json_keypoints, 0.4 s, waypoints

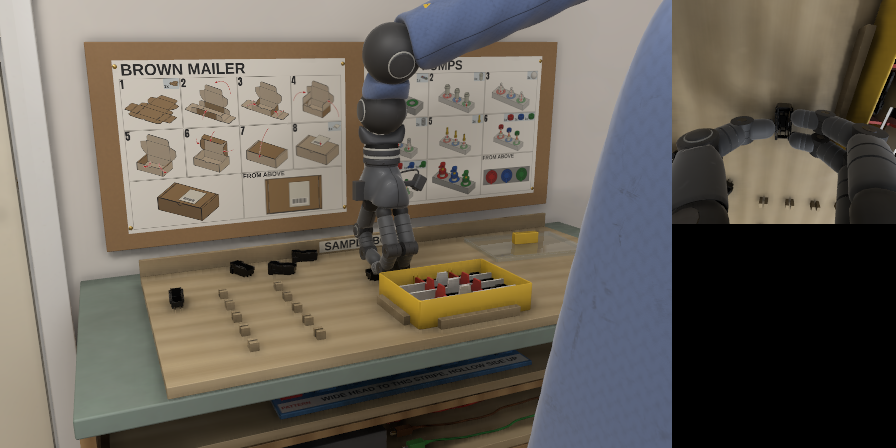R 742 -56 33, 0 1 -100, -100 2 0, 17, tips 0 -22 159, 15 17 160, -15 17 160. Base. Camera -125 426 364, 88 -41 -25, -42 -91 -1
{"arm": {"points": [742.4, -57.1, 153.4, 760.4, -56.4, 33.3, 723.3, -55.7, 33.5], "thumb": [0.0, -22.2, 158.7], "index": [15.2, 17.4, 160.2], "middle": [-15.2, 17.4, 160.1]}, "base": [0.0, 0.0, 0.000]}

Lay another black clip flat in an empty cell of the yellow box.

{"arm": {"points": [742.3, -56.9, 153.9, 751.7, -56.0, 33.9, 731.7, -55.7, 34.0], "thumb": [0.0, -17.6, 156.4], "index": [15.2, 12.5, 158.2], "middle": [-15.2, 12.5, 158.2]}, "base": [0.1, -0.3, 0.001]}
